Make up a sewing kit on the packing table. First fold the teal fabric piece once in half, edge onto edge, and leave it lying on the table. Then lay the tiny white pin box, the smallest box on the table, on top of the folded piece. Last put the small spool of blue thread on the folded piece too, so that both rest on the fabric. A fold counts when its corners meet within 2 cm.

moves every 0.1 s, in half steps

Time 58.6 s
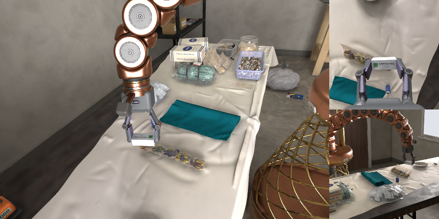C535 R478586347496598479401499515060e531497368

R561496555501516498500
R571496562501518498500
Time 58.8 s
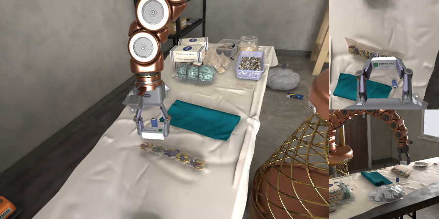C535 R485585353495598480402499521060e536491371

R580494570501520498500
R587498578501524498500
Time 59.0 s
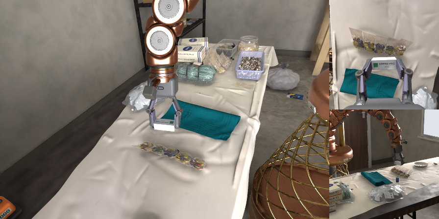C535 R494585361494598480404500528060e541485377

R594500583501526498500e563456569
R598498588501526498500
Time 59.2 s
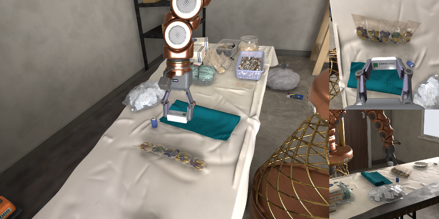C535 R504585369492598481407499537060e548481384

R599500586501524498500
R585510577501522498500
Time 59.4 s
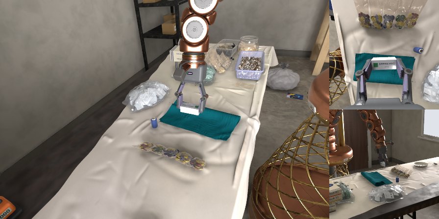C535 R514585378490598481411499545060e556477392

R561528555501518498500
R535544529501510498500
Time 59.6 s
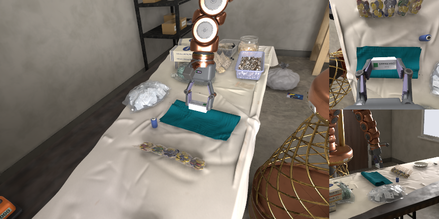C535 R520589383489598482414499550060e560476397

R510550507501504498500
R501538498
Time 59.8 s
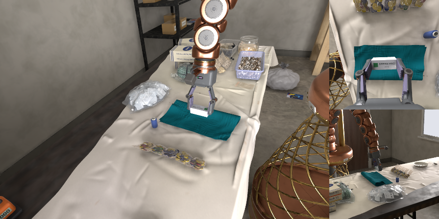C535 R520594383489598482414500551060e558480398

R499518497
R498502499
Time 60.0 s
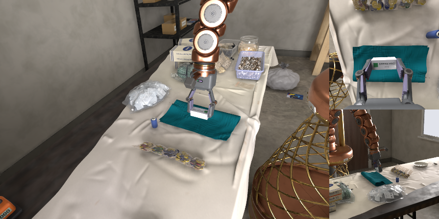C535 R520595383489598482414500551060e557482398

hold
hold
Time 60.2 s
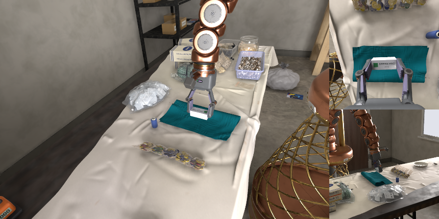C535 R520595383489598482414500551060e557482398

R500522500
R500542500
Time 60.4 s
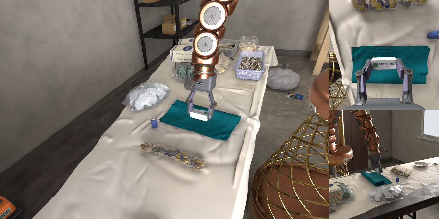C535 R520598383490598482414500551060e556483398

R500546500
R502534501
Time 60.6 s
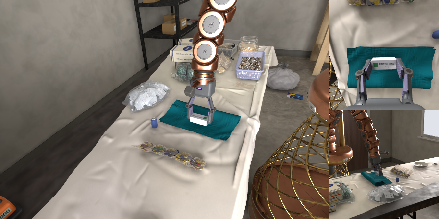C535 R520603383489598482414500551060e554487398

R502528501
R502520501500500500514
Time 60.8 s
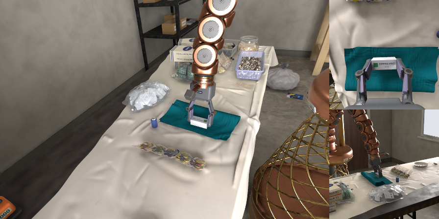C535 R520606383490598482414500551060e553489399

R500512500
hold
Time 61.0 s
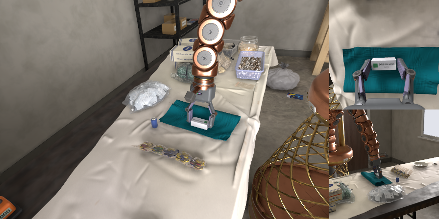C535 R520607383490598482414500551071e552491399

hold
R500498500
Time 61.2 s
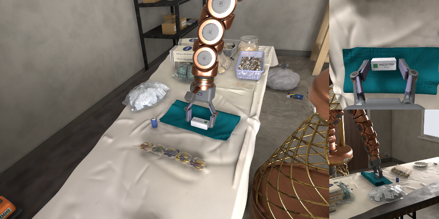C535 R520607383489598482414500551074e552491399

hold
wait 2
R500472500
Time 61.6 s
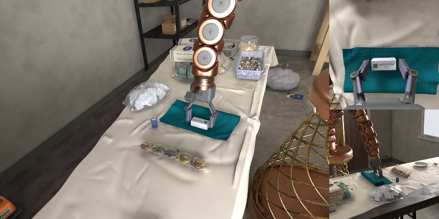C535 R520606383489598482414500551074e552490399

R501442503
R502416505
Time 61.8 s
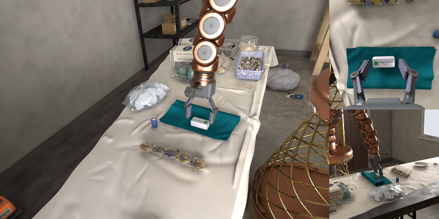C535 R520600383489598482414499551074e555486398

R498414510501506498497
R463428514503526493497
